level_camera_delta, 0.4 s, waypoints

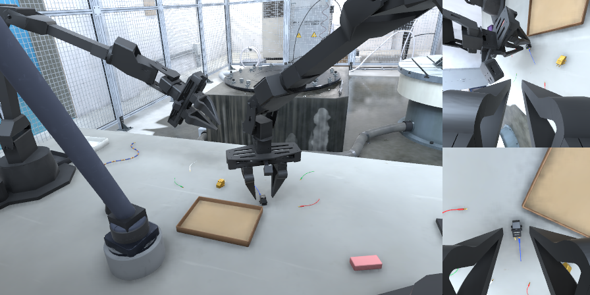R 66 373 558, -1 100 4, -99 0 -12, 36. L -33 249 677, 73 58 -36, -54 81 21, 15. Camera 1240, -3 42 91, 100 7 0

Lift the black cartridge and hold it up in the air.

R500506500500500500500 L500500500
